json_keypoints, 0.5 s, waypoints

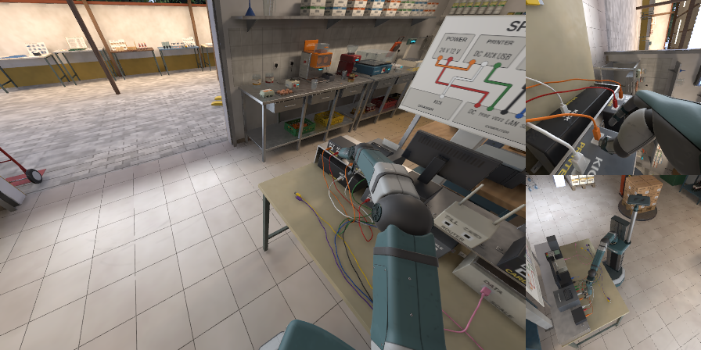R 852 219 222, 62 -37 -69, 46 88 -6, 14, tips 16 26 124, 16 68 126, 6 44 74. Base. Head 32 42. Camera 11 218 766, 63 40 -67, 54 -84 0
{"arm": {"points": [777.8, 263.0, 305.3, 844.1, 203.5, 223.1, 860.0, 233.9, 221.2], "thumb": [15.5, 26.3, 124.0], "index": [15.7, 67.7, 125.8], "middle": [6.2, 43.6, 74.1]}, "base": [0.0, 0.0, 0.000], "head": [0.565, 0.734]}

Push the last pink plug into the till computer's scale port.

{"arm": {"points": [764.2, 267.1, 319.9, 830.3, 208.3, 237.1, 846.0, 238.4, 235.2], "thumb": [16.0, 25.6, 124.0], "index": [15.6, 67.4, 125.7], "middle": [6.1, 43.8, 74.3]}}
